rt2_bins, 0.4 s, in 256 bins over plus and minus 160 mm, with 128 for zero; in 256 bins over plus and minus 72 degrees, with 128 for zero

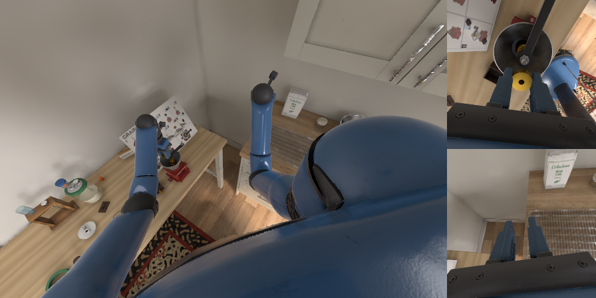R 564 -538 414, 49 -59 -64, -76 -65 0, 23. L 641 -10 228, 0 0 -100, -74 -67 0, 30. Base. Camera 110 -63 893, 51 -28 -82, -49 -87 -1

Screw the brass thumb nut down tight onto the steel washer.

0 128 128 128 128 128 128 192 131 123 128 128 128 128 255 128 128 128
